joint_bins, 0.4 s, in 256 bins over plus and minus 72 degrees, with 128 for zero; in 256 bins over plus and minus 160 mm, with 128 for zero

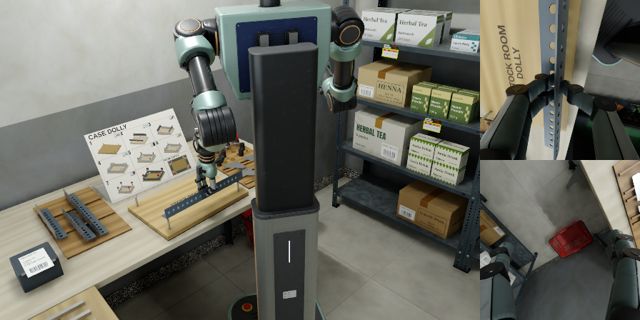R joints 20 10 89 10 -109 -90, 514 -301 221, 0 0 -100, 0 100 0, 126, tips 0 -75 146, 12 74 147, -12 74 147. L joints -62 -6 128 -9 -58 33, 116 243 105, 14 9 -99, -80 -57 -17, 0, tips 0 7 145, 12 -5 146, -12 -5 146. Torso joints 917. Base. Camera -1179 253 895, 88 -10 -46, -14 -99 -6

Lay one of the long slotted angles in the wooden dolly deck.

128 128 128 128 128 128 255 128 128 128 128 128 128 128 128 128 129 128 126 128 129 129 1 128 128 128 128 128 128 128 129 127 128 128 128 128
